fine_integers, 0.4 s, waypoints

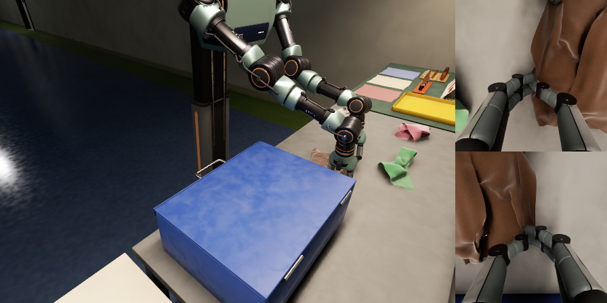R 612 -79 839, 3 17 -98, 100 8 4, 0, tips 0 -2 145, 12 -3 145, -12 6 147. L 593 65 841, 13 -24 -96, -94 -33 -5, 0, tips 0 5 146, 12 -3 146, -12 -3 147. Base. Camera 808 -922 1458, -55 64 -54, 75 66 0
61238,-7877,83925,-20560,-22343,-2200,0,0,-165,14509,1152,-275,14531,-1151,562,14694,59322,6507,84082,24399,-17500,3763,0,0,543,14593,1152,-262,14641,-1151,-318,14719,0,0,0

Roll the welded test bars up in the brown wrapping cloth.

61096,-7832,83770,-20539,-22314,-2187,0,0,2721,12443,1152,-2398,13183,-1151,-1995,13243,59289,6503,83977,24394,-17489,3746,0,0,-2522,12507,1152,2115,13200,-1152,2417,13149,-10,1,0
